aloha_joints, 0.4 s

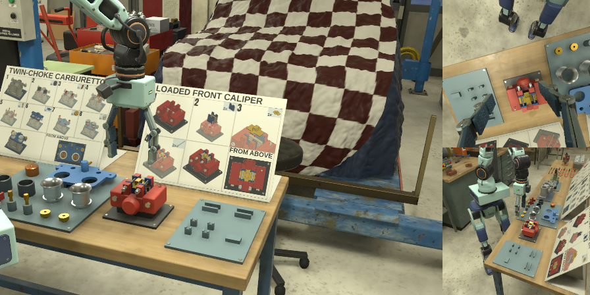R joints -38 13 -35 120 9 50 -35, 415 50 193, -1 0 -100, -56 83 0, 90. Torso joints 411. Base. Camera -87 -872 627, 60 71 -37, 78 -63 4
[-0.672, 0.227, -0.602, 2.087, 0.163, 0.881, -0.619, 0.66, 0.411, 0.000, 0.000, 0.000]

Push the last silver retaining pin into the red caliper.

done
